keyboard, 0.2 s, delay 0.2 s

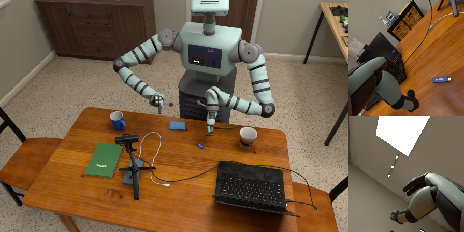R -102 819 912, 8 -1 -100, 1 -100 1, 48, tips 12 9 104, 18 69 105, 3 70 106. L 153 1048 957, -1 99 -11, 8 11 99, 20, tips 13 -16 91, 14 -62 92, 5 -37 62. Base. Camera 1151, -3 69 72, 100 4 0

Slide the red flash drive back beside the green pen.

L> a6 r25 s21 k2 z7 thumb 0 1 0 index 0 -3 0
